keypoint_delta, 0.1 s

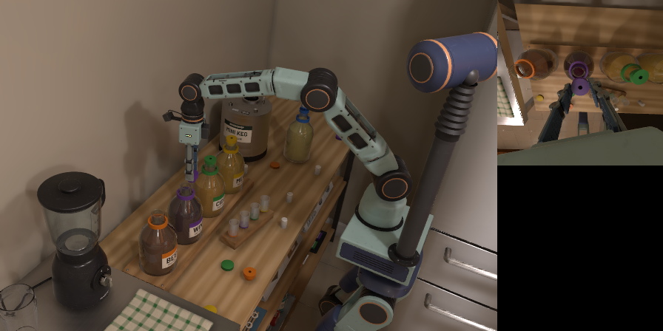R -91 927 1310, 1 100 -1, 14 0 99, 39. Base. Camera 1219, 5 56 82, 100 -9 0

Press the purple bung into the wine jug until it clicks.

R486500503497500505497501493 B500500500
